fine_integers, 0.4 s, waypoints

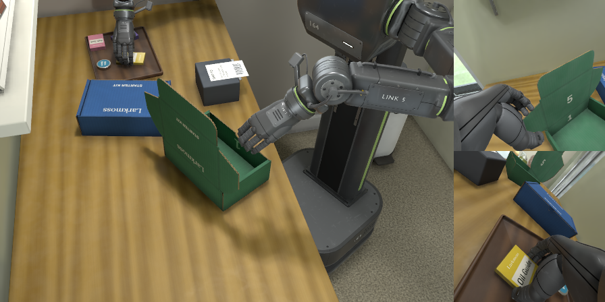R 444 -527 18, 1 1 -100, 65 76 2, 51, tips 13 8 105, 17 72 106, 3 72 106, -11 72 102, -23 68 91. L 558 151 265, -7 -42 -91, -99 14 0, 36, tips 12 -15 104, 18 -64 105, 4 -64 105, -10 -64 102, -23 -66 92. Base. Camera 1058 618 958, -45 -50 -74, -75 66 1
44396,-52658,1832,10887,29429,249,5118,1321,827,10454,1717,7214,10552,333,7196,10550,-1076,7157,10242,-2251,6820,9130,55844,15052,26546,18199,-21028,3989,3579,1224,-1528,10419,1803,-6381,10517,363,-6353,10489,-1024,-6434,10217,-2275,-6607,9163,0,0,0

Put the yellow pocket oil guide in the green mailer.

44382,-52660,6563,10890,29415,279,3599,1350,2339,10251,1751,6384,10449,333,6596,10450,-1072,6945,10238,-2263,6823,9128,55832,15066,26558,18197,-21029,3998,3600,1236,-1503,10420,1800,-6387,10514,360,-6359,10485,-1022,-6449,10218,-2282,-6621,9163,6,0,-1
